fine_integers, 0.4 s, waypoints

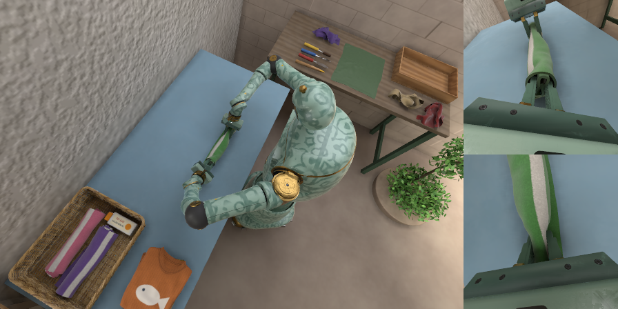R 413 -67 21, -1 41 -91, 100 0 -1, 23. L 421 137 36, 0 -89 -45, -86 22 -45, 18. Base. Camera 232 576 1148, 9 -43 -90, -90 -43 12
41306,-6669,2133,-19891,-19845,-4091,2250,42092,13743,3641,11478,-19963,12343,1766,0,0,0

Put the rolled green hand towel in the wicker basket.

41353,-6676,1995,-19898,-19859,-4096,1821,42172,14624,4115,11188,-20248,12417,1711,2,1,5
